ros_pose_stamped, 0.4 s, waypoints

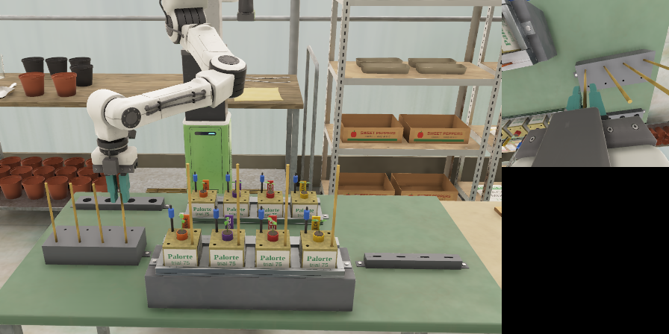R 875 -94 191, 0 1 -100, 1 -100 -1, 18. Base. Camera 1903 263 738, -91 -3 -41, -4 100 0
pose: {position: {x: 0.8751, y: -0.0935, z: 0.1914}, orientation: {x: -1.000, y: -0.005, z: -0.001, w: 0.003}}
gripper: {position: 0.0176}
base: {forward: 0.0000, left: 0.0000, turn_left: 0.000}

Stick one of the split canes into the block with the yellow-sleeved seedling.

pose: {position: {x: 0.8747, y: -0.0936, z: 0.1920}, orientation: {x: -1.000, y: -0.005, z: -0.001, w: 0.003}}
gripper: {position: 0.0000}
base: {forward: 0.0000, left: -0.0002, turn_left: 0.000}
